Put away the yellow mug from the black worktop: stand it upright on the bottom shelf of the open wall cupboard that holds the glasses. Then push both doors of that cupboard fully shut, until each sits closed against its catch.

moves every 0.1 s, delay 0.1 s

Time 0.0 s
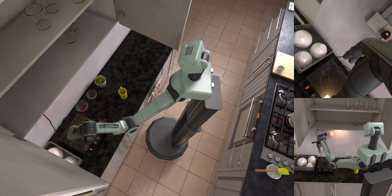C565 R396770304500600500401500511115t519487648i527625649m505626650r484626645e474780329

hold
R500505503499502500500t500503501i500497501m500496500r500496500
R498512508497504501500t500505501m500499500
R498521514495507501500t500514503i500493502m500496500r500497500
R498528521493510502500t500501500i500499500m500498500
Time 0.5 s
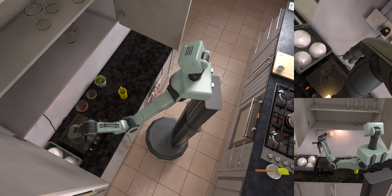C565 R396774306499600497401500515113t520491649i527623650m505624650r484623645e475783331

R500533526492512504500
R503535529491514505500
R507535530491515505500
R510533531493516506500
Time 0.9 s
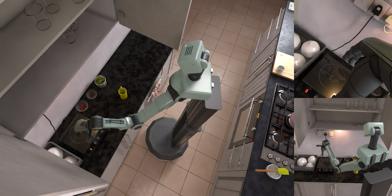C565 R396788317491598485406497535111t519491648i527622650m505622650r484622645e482796340

R512531531494516507500
R515529532495516507500
R518527533495516507500
R520525533496516507500
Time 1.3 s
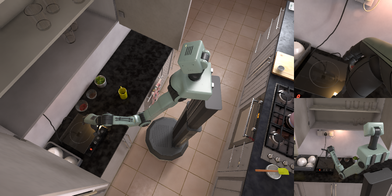C565 R401802331477595479418492557112t519491648i527622650m505622650r484622645e496811349

R521523534497516507500
R523522534497516507500
R524521533498517507500
R525520533498517507500
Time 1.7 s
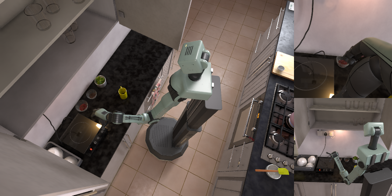C565 R410812346461590481436488576112t519491648i527622650m505622650r484622645e513822356

R526520533498516507500
R527520534498517507500
R527518534498517507500
R527517533499516508500
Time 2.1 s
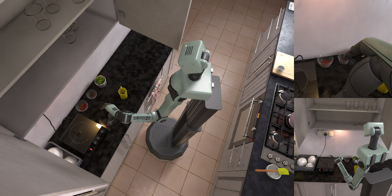C565 R421820362447584490459485590112t519491648i527622650m505622650r484622645e532828363

R527518533499516508500
R527519533498517508500
R527518533498517508500
R528518533498516508500
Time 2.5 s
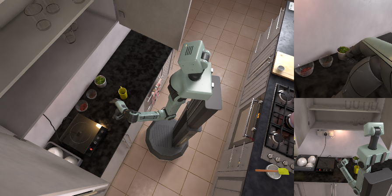C565 R433827377436577502485484598112t519491648i527622650m505622650r484622645e549830369

R528519533498516508500
R528519534499516509500
R527520534499516509500
R525519531499515508500
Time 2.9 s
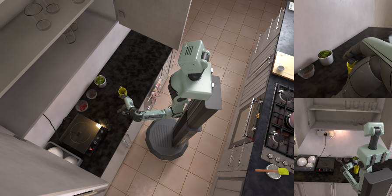C565 R445835393428567516510487599112t519491648i527622650m505622650r484622645e564829373

R516512519499510506500
R505505507500504502500
hold
R499500499
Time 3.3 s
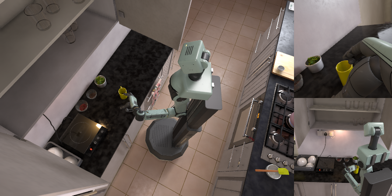C565 R450840400426563524523489597112t519491648i527622650m505622650r484622645e571828373

hold
hold
R495506503t500503500i500497500m500498500r500498500
R488513506t500506500i500495500m500495500r500495500
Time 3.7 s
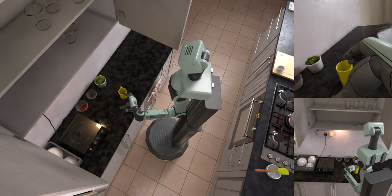C565 R450840400426563525523489597111t519491648i527622650m505622650r484622645e570828373

R481520509t500506500i500495500m500495500
R474524511t500505500i500495500m500495500r500495500
R471525511t500506500i500495500m500495500r500495500
R471521511t500506500i500495500m500495500r500495500
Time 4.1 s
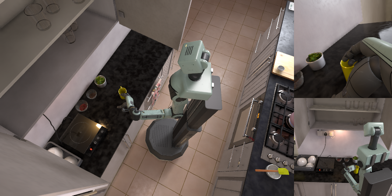C565 R440849404426563525523489597098t520498649i527615650m505616650r484617645e565829371

R475516510t500506500i500495500m500495500r500495500
R479511507t500506500i500495500m500495500r500495500
R483506505t500506500i500495500m500495500r500495500
R487504503t500505500i500495500m500495500r500495500
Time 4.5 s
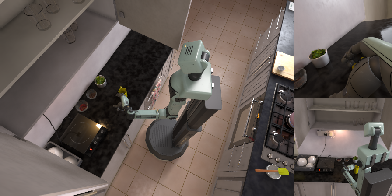C565 R431856408426563525523489597086t520504648i527609650m505610650r484611645e554830370

Rt500505500i500495500m500495500r500495500
R499500501t500505500i500495500m500495500r500495500
Ri500495500m500495500r500495500
Rt500504500i500495500m500495500r500495500
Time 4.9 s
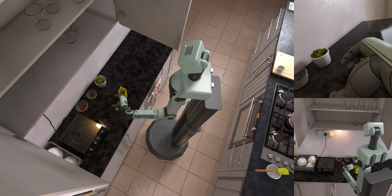C565 R427857409426563525523489597072t520511648i527602650m505603650r484604645e551830369

Rt500504500i500495500m500495500r500495500
Rt500504500i500495500m500495500r500495500
Rt500504500i500495500m500495500r500495500
Rt500504500i500495500m500495500r500495500
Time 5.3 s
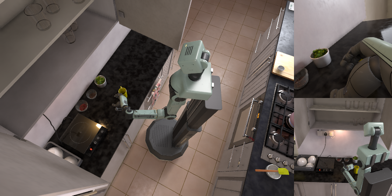C565 R427856409426563525523489597063t520515648i527597650m505598650r484599645e551830369

Rt500504500i500495500m500495500r500495500
Rt500504500i500495500m500495500r500495500
Rt500504500i500495500m500495500r500495500
Rt500504500i500495500m500495500r500495500
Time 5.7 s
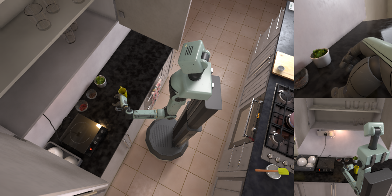C565 R427856409426563525523489597051t520520648i527590650m505591650r484592645e551830369

Rt500504500i500495500m500495500r500495500
Rt500504500i500495500m500495500r500495500
Rt500504500i500495500m500495500r500495500
Rt500504500i500495500m500495500r500495500
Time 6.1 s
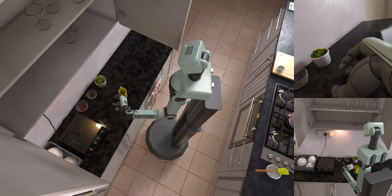C565 R427856409426563525523489597040t520525649i527584650m506585650r484586645e551830369

Rt500504500i500495500m500495500r500495500
Rt500504500i500495500m500495500r500495500
Rt500504500i500495500m500495500r500495500
Rt500504500i500495500m500495500r500495500
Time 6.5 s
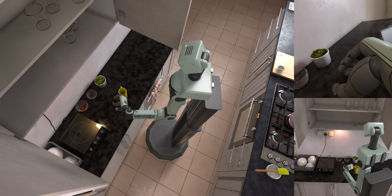C565 R427856409426563525523489597029t520529649i527578650m506579650r484579645e551830369

Rt500504500i500495500m500495500r500495500
Rt499504500i500495500m500495500r500495500
Rt499505500i500495500m500495500r500495500
Rt500505500i500494500m500495500r500495500
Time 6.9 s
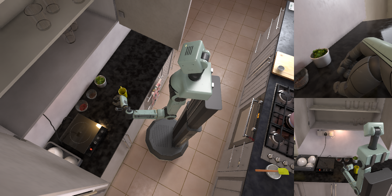C565 R427856409426563525523489597020t520533649i527572650m506573650r484574645e551830369

Rt500505500i500494500m500495500r500495500
Rt500505500i500494500m500495500r500495500
Rt500505500i500494500m500495500r500495500
Rt500505500m500495500r500495500
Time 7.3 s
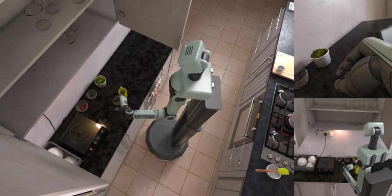C565 R427856409426563525523489597006t519540649i527565650m506566650r484567646e551830369

R501500498t500501500i500508500m500505500r500505500
R505498493500503501500t500496500i500511499m500510500r500509500
R509496488500505503500t500492500i500514500m500512499r500512500
R512496487499506503500t500489500i500513500m500512500r500512500
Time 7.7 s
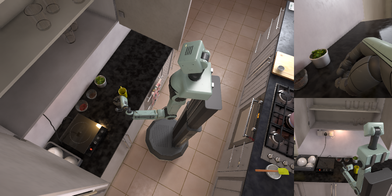C565 R429856407426562527526489596010t520541649i527570650m506571650r484571645e551830369

R514498490499507502500t500488500i500512500m500512500r500510500
R515499494499507502500t500488500i500512500m500512501r500511500
R516500498500507502500t500488500i500511500m500512500r500512500
R516502502500507502500t500489500i500511500m500511500r500512500
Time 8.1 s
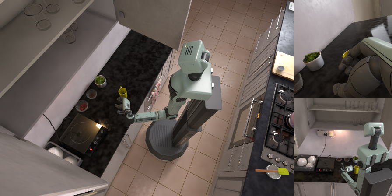C565 R435855403427559534536492593039t519527649i527586650m506586650r484585646e553830370

R517503504499507502500t500489500i500511500m500511500r500512500
R518504507499507502500t500489500i500511500m500511500r500512500
R518505508500507502500t500488500i500511500m500511500r500512500
R518505510500507502500t500488500i500511500m500511500r500511500
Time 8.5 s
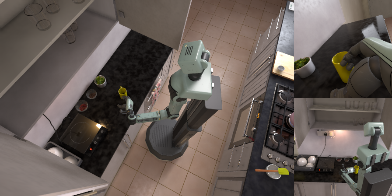C565 R443856406429557541546494589067t519513649i527599650m505599650r484600646e556830370

R518505511499507502500t500488500i500511500m500511500r500511500
R517506511499506502500t500488500i500511500m500511500r500511500
R517506511500506502500t500489500i500511500m500511500r500511500
R517506511500506503500t500490500i500507500m500510500r500510500
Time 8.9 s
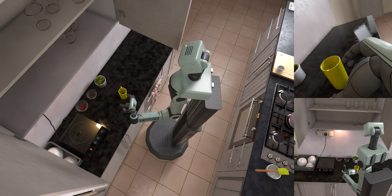C565 R451858411431555547555496584096t519498649i527614650m505613650r484614646e560830371

R517506511500506503500i500506500
R517506511500506503500
R516505511500506503500
R514505510501505502500
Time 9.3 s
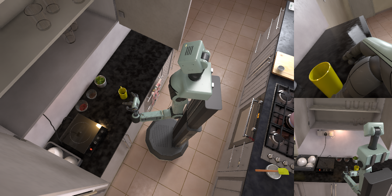C565 R459861416433552553562499578112t519491649i527622650m505621650r484622646e564829371

R511504507501504502500
R506502503
hold
R499500500500501500500
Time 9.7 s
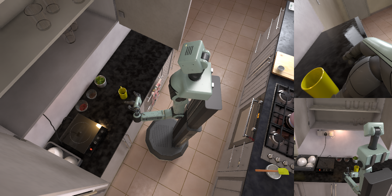C565 R463862419435550557566500575112t519490648i527622650m505621650r484622646e566829371

hold
hold
R495505505t500503500m500499500r500499500
R489510511t500506500i500497500m500496500r500496500
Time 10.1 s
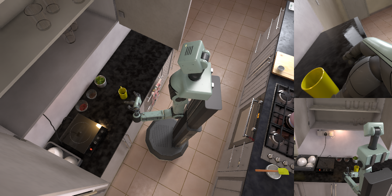C565 R462862419435550557566500575112t519491648i527622650m505621650r484622646e566829371

R482514516
R478517521t500505500i500497500m500496500r500496500
R475516523t500505500i500497500m500496500r500496500
R475513523t500505500i500497500m500496500r500496500
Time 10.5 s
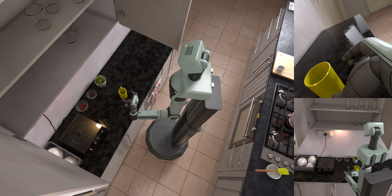C565 R454869427435550557566500575101t519497649i527618650m505617650r484618646e558830369

R478509520t500505500i500497500m500496500r500496500
R483505516t500505500i500498499m500495500r500496500
R487502512t500505500i500497500m500495500r500496500
R490501508t500505500i500497500m500495500r500496500
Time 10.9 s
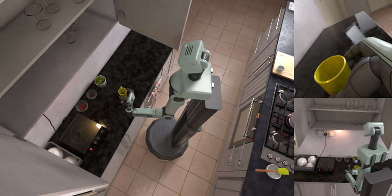C565 R445873436435550557566500575090t520504649i527614650m505611650r484613646e547830370

R494499504t500505500i500495500m500495500r500496500
R499500501t500504500i500497500m500495500r500496500
Rt500504500i500497500m500495500r500496500
Rt500504500i500496500m500495500r500496500
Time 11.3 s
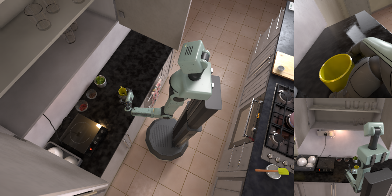C565 R443873437435550557566500575079t519509649i527609650m506605650r484608646e544830370

Rt500504500m500495500r500496500
Rt500504500i500496500m500495500r500496500
Rt500499500i500496500m500500499r500495500
Ri500496500m500501500r500495500
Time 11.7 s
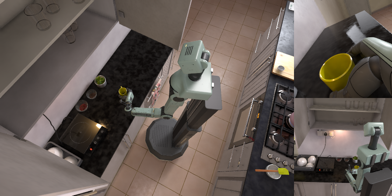C565 R443873437435550557566500575073t519511649i527605650m506602650r484603646e544830370

Ri500496500r500495500
Ri500496500r500495500
Ri500496500r500501500
Ri500496500
Ri501500500r500500499
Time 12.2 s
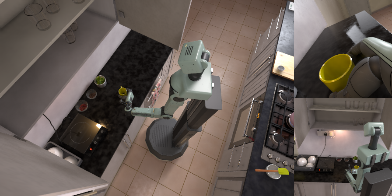C565 R443873437435550557566500575073t519509649i527600650m506603650r484598646e544830370

Rt501513500i500495500m500496500
Rt501525498i500488499m500493499r500497500
Rt502533496i500482498m500491498r500496500
R500498500r500495500
R500492500t502532495i499480497m500490498
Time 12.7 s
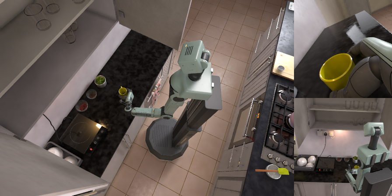C565 R443873437435550557566500575068t520512649i527599650m505601650r484599645e544830370

R499484499r500495500
R498474497500499500500
R497464493i500481498r500495500
R495457489500499500500
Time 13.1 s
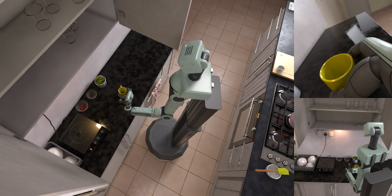C565 R442866437435550557566500575068t520512649i527598650m505600650r484598645e545830370

R492453485500498500500
R488452481500497501500
R487453479501497501500
R486454476501497500500
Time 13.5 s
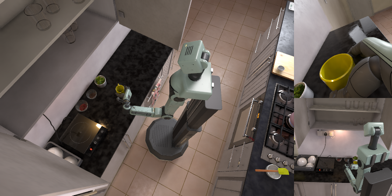C565 R439846430433551555564501577068t520512649i527598650m505600650r483598646e545830370

R485455474500496500500
R484457473500495500500
R484457473501496501500t500532495r501495499
R484458472501496501500
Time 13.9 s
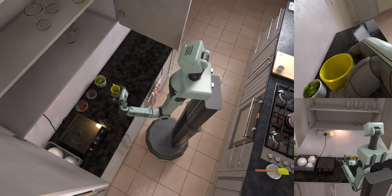C565 R433827419430551551559500581068t520512649i527598650m505600650r483598646e537829368

R483458472500495500500
R483458472500495500500
R484458472500495501500
R485458472500495501500
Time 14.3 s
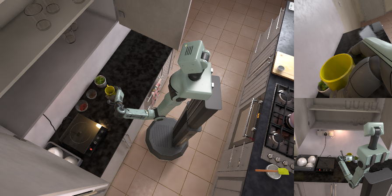C565 R425808406427551546554500584068t519512649i527598650m505600650r484598645e526826365

R486457472500495500500
R486457472500494500500
R486458473501494501500
R487457473501495501500
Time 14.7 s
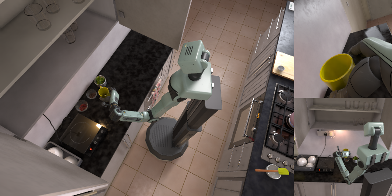C565 R419790393424551540547500588068t519512649i527598650m505600650r484598645e512821359

R487456473500495500500
R488457474500494500500
R489457474500494501500
R490456473500494501500
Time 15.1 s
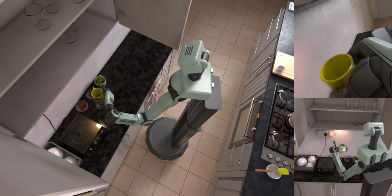C565 R413771381421550535540500592068t519512649i527598650m505600650r484598645e499813350

R490456473500494500500
R491456473500494500500
R492455473500494501500
R493455473500494501500
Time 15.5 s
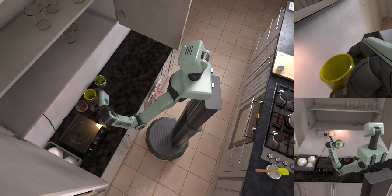C565 R408751368418550527532500595068t519512649i527598650m505600650r484598645e487801340

R494455473500493500500
R494456473500493500500
R494456473500494501500
R495456473500494501500
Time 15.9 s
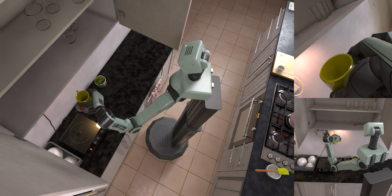C565 R405732356416551520523500597068t519512649i527598650m505600650r484598645e478786330

R495455473500493501500
R494454474500493501500
R493454475500494501500
R492454477500494500500
